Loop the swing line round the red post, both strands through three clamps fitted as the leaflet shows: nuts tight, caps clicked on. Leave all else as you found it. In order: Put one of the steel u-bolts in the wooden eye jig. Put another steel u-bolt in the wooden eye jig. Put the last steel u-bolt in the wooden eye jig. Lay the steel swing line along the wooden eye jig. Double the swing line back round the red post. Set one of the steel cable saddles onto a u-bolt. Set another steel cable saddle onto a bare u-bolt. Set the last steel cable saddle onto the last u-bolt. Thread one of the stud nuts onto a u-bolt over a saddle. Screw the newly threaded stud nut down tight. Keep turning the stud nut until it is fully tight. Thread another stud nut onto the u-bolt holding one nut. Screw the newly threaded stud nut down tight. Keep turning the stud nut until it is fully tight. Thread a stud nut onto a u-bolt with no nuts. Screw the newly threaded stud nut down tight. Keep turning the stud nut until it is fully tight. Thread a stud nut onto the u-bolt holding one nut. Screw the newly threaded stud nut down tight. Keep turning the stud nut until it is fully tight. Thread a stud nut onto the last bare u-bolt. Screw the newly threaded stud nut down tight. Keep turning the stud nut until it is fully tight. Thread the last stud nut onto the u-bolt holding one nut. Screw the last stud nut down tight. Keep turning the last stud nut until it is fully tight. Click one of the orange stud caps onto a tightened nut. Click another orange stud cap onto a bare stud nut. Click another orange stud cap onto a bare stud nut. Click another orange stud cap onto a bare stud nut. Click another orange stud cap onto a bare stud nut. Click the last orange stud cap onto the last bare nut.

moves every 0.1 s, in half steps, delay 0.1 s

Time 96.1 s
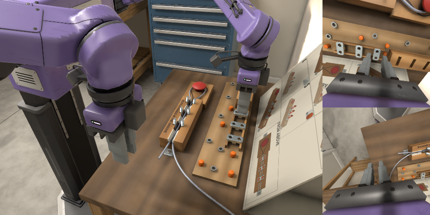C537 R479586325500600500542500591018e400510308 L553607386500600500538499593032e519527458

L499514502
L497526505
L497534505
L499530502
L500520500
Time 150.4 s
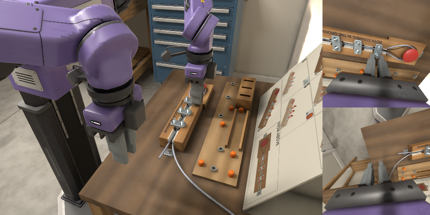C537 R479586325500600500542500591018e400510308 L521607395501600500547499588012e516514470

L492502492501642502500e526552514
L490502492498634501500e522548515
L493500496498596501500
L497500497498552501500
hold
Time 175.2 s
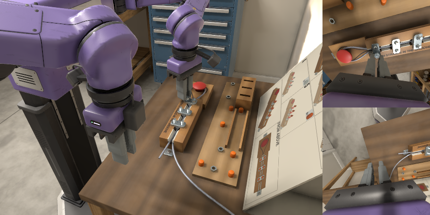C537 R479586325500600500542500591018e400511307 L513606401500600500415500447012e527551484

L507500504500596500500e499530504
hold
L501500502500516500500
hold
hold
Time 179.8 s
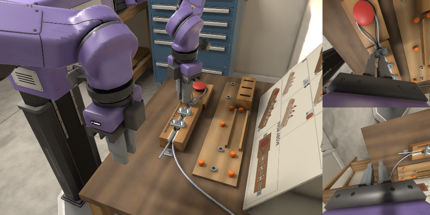C537 R479586325500600500542500591018e400511307 L512606398500600500550500413012e525536479

L501500512500642500500e506546517
L502500514500642500500e505548519
L504500514500642500500e504550514
L507500511500642500500e501548512
L510500508500642500500e500546508
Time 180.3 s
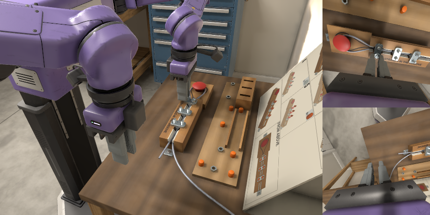C537 R479586325500600500542500591018e400511307 L512606400500600500453500412012e527546483

L510502508500644500500e500542506
Re499500502 L509500504500618500500e500536506
L507500502500574500500
L500500500500506500510
L496500499500440500508e501480496
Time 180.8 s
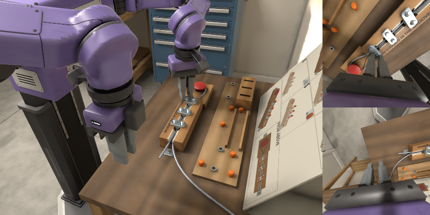C537 R479586325500600500542500591018e400511307 L514606401500600500401500485014e527554484

L491500496500390500500
L490500492500366500500e500458494
L490498492500358500500e499458488
L491500490500358500500e498458484
L495500489500356500500e496454486
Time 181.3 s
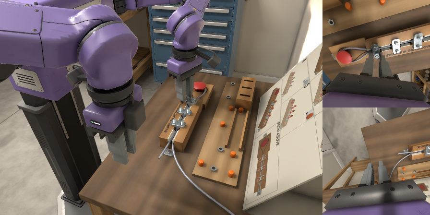C537 R479586325500600500542500591018e400511307 L512607400500600500443500418020e527546483

L497500488500356500500e495456483
L501498487500356500500e494454483
L501498487500358500500e493456481
L504500491500382500500
L503500495500428500500
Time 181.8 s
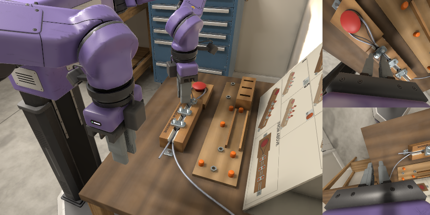C537 R479586325500600500542500591018e400511307 L512607398500600500533500406020e526538480

L501500498500468500500
hold
hold
hold
L497500505500548500480
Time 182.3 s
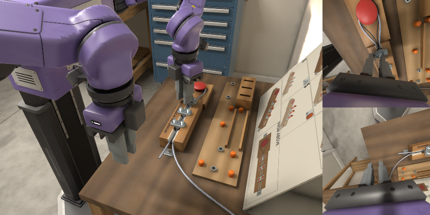C537 R479586325500600500542500591018e400511307 L512607397500600500561500421020e525535479

L496500509500594500500e505530513
L497500513500630500500e508548514
L499500513500640500500e508552516
L502500514500642500500e506550515
L504500514500642500500e504546514
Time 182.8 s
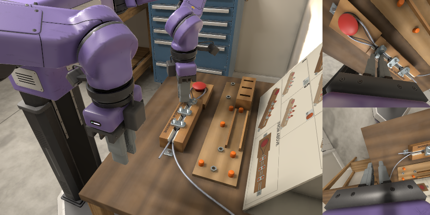C537 R479586325500600500542500591018e400511307 L512607399500600500493500400012e526543482

L505500511500644500500e502542516
L509500510500644500500e502542514
Re499502498 L510500508500644500500e501544510
L512500505500634500500e499544504
L509500504500596500500
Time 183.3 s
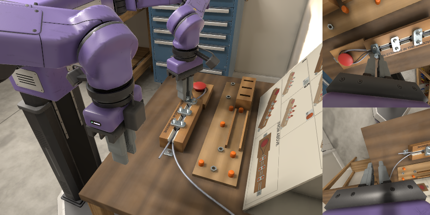C537 R479586325500600500542500591018e400511307 L513606401500600500410500456012e527553484

L504500501500544500510
L496500499500470500508
L491500498500412500500e501472496
L488500495500374500500e500462494
L490500492500362500500e500456492
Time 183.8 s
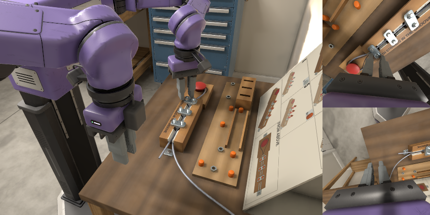C537 R479586325500600500542500591018e400511307 L513607401500600500406500466020e527553484

L492500492500358500500e498458486
L495500489500358500500e498456484
L497500488500356500500e496456485
L499498488500356500500e494450483
L501500489500356500500e493456481
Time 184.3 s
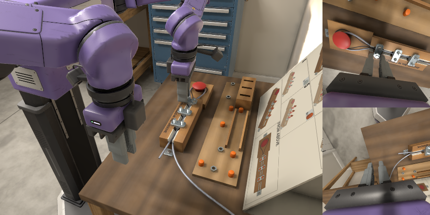C537 R479586325500600500542500591018e400511307 L512607399500600500481500402020e526544482

L503498489500366500500e492454486
L502500493500404500500e495470487
L501500498500456500480
L499500502500528500500
L498500507500588500500e505528513
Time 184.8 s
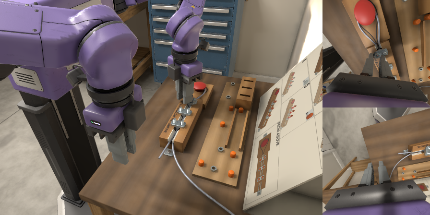C537 R479586325500600500542500591018e400511307 L512607397500600500559500419013e525536479

L497500511500626500500
L499500513500640500500e507548519
L502500514500642500500e506552515
L504500514500642500500e505548517
L505500511500644500500e503548512
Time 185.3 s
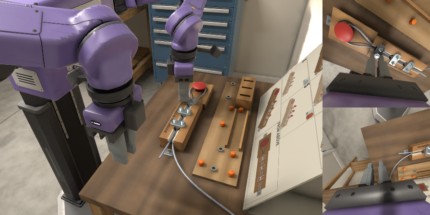C537 R479586325500600500542500591018e400511307 L512607400500600500473500404012e527545482

L509500510500644500500e503544512
L510500508500644500500e500548506
L510500506500634500500e499540504
L507500504500596500500e499532502
L502500501500544500510
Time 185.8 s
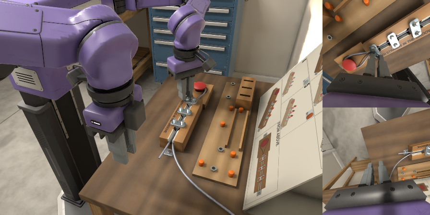C537 R479586325500600500542500591018e400511307 L513607401500600500406500465012e527553484

L498500499500470500508
L493500498500412500500e501470498
L491500496500374500500
L490500494500362500500e499458490
L492500492500358500500e498458486
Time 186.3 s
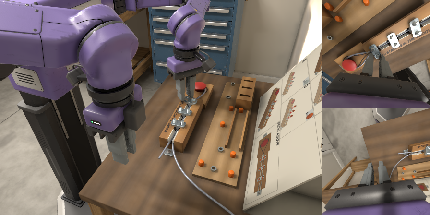C537 R479586325500600500542500591018e400511307 L513607401500600500420500440020e527549484

L493500489500358500500e497460482
L497498488500356500500e495452483
L499500488500356500500e494450483
L501500487500356500500e493454481
L501500489500366500500e493460481
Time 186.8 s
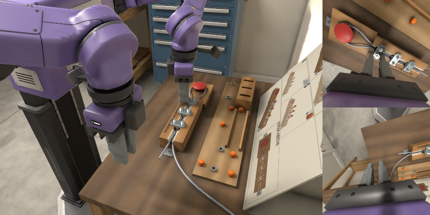C537 R479586325499600500542500591018e400511307 L512607399500600500502500400020e526541481

L502498493500404500500
L501500498500456500480
L499500502500528500500
L498500507500588500500e505528511
L497500511500626500500
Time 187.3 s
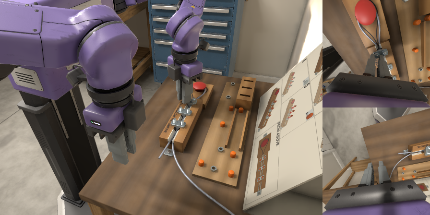C537 R479586325500600500542500591018e400511307 L512607398500600500556500417013e525536479

L499500513500640500500e507548519
L501500512500642500500e506550515
L504500514500642500500e505548517
L505500511500644500500e503550512
L509500510500644500500e503544512
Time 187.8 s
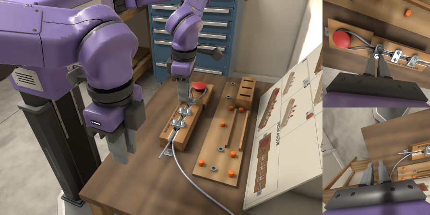C537 R479586325500600500542500591018e400511307 L512607400500600500453500412012e527547483

L510500508500644500500e500544508
L510500506500634500500e499540504
L507500504500596500500e499532502
hold
hold
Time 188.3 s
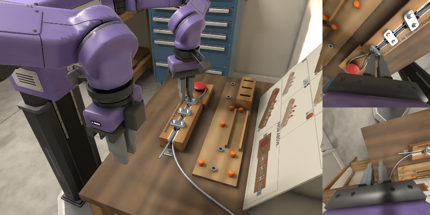C537 R479586325500600500542500591018e400511307 L514607401500600500401500483012e527555484

L500500500500504500500
hold
hold
hold
L496500499500454500510
L491500498500406500508e501470498
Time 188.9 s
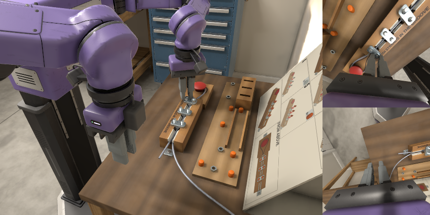C537 R479586325500600500542500591018e400511307 L514607401500600500401500487017e527555484

L491500496500370500500e500460494
L490500494500360500500e499458490
L492500492500358500500e498456486
L493500489500356500500e497456482
L497498488500356500500e495452483
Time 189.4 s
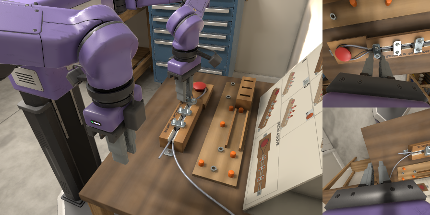C537 R479586325499600500542500591018e400511307 L512607400500600500451500413020e527546482

L499498488500356500500e495456481
L501500487500358500500e494454483
L503500489500366500500e492454484
L504500493500404500500e493466489
L501498498500456500480
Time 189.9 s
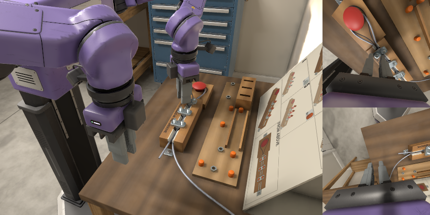C537 R479586325500600500542500591018e400511307 L512607398500600500541500409020e526538480

L499498502500530500500e502514501
L496500507500588500500
L497502511500626500500e508544514
L499500513500640500500e507544519
L501500512500642500500e506550515
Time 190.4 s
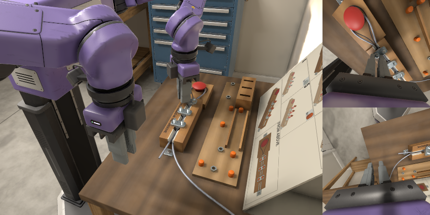C537 R479586325500600500542500591018e400511307 L512607399500600500514500401012e526541481

L503500512500642500500e504548515
L505500511500642500500e504548514
L509500510500642500500e502546514
L510500508500644500500e500542508
Re499504502 L510502508500636500500e498542509
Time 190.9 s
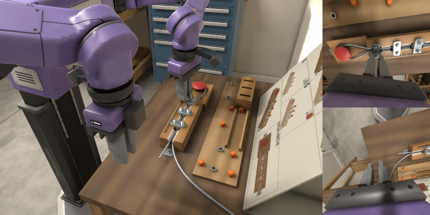C537 R479586325500600500542500591018e400511307 L512607401500600500428500430012e527549483

L507500504500596500500
L505500503500544500510
L498500501500470500508
L493500498500412500500e501472496
L488500495500374500500
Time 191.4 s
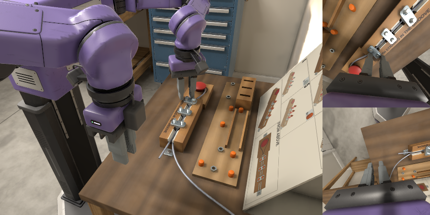C537 R479586325500600500542500591018e400511307 L514607402500600500403500474020e527553484

L490500492500362500500e500456492
L492500492500358500500e498456486
L493498489500358500500e497460482
L495498489500356500500e495454483
L499500488500356500500e495456481
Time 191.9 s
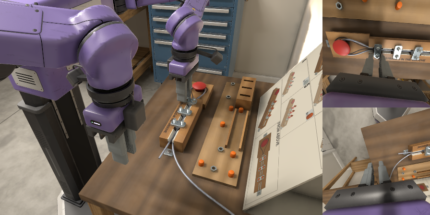C537 R479586325500600500542500591018e400511307 L512607400500600500470500404020e526544482

L503500487500356500500e494454483
L503500489500366500500e493460481
L502500493500404500500
L501500498500456500480
L499500502500528500500
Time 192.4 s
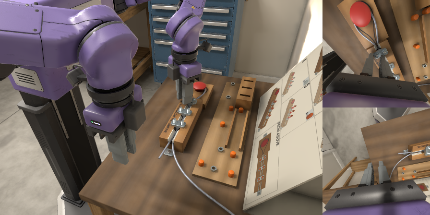C537 R479586325500600500542500591018e400511307 L512607398500600500555500416020e525537479

L498500507500588500500e505526513
L497500511500626500500e507544513
L499500513500640500500e507546519
L501500512500642500500e505546519
L504500514500642500500e504548514
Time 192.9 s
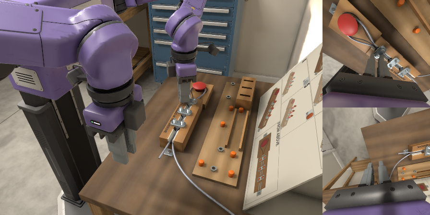C537 R479586325500600500542500591018e400511307 L512607399500600500503500400012e526542481

L505500511500644500500e503550512
L509500510500644500500e502548514
L510502508500642500500e500542508
L510500506500634500500e499538504
L507500504500596500500e499526502
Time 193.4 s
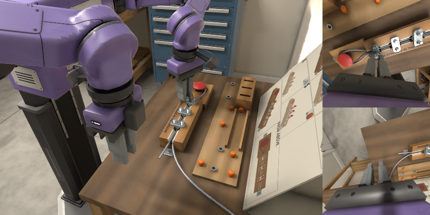C537 R479586325500600500542500591018e400512307 L513607401500600500410500456012e527553484

L505500503500544500510
L498500501500472500508
L491500498500412500500e501474496
L488498495500374500500e500464494
L490498492500360500500e500458492
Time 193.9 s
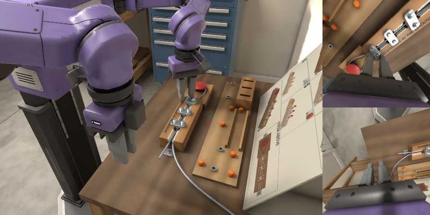C537 R479586325500600500542500591018e400511307 L513607401500600500406500466020e527553484

L491500490500358500500e499454488
L493500489500358500500e497456482
L497500488500358500500e496456485
L499500488500356500500e495458481
L503500489500356500500e493454481
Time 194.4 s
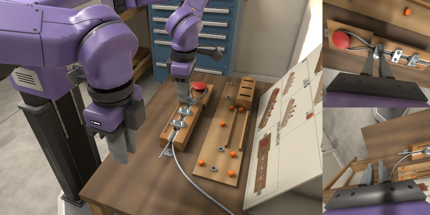C537 R479586325500600500542500591018e400511307 L512607399500600500481500402020e526544482

L503498489500364500500e493458481
L502498493500404500500e494470485
L501498496500448500500
hold
hold
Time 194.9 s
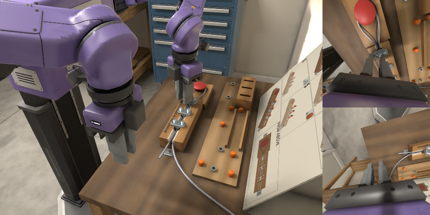C537 R479586325500600500542500591018e400511307 L512607397500600500561500421020e525536479

hold
L497500505500548500480
L496500509500594500500e505528511
L497502511500630500500e507542519
L499502513500640500500e507546519
